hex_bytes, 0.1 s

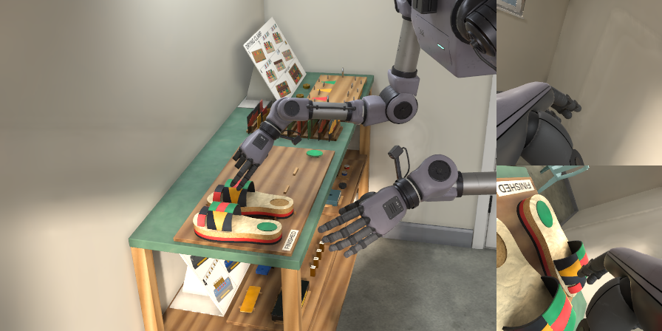R -68 886 1641, -56 81 16, -30 -2 -95, 96, tips 14 -12 123, 26 105 124, 5 106 125, -11 41 64, -27 38 58. L 134 714 1104, -80 53 29, 41 14 90, 96, tips 15 12 123, 26 -105 124, 5 -106 125, -16 -106 122, -40 -102 103. Base. Camera 1010, -3 46 89, 100 6 0

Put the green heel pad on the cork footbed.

8068067F78008008000008008008008008008008008008008027F5813800800800800800800800800800000800800800800800800800800800800800800800800800800800800
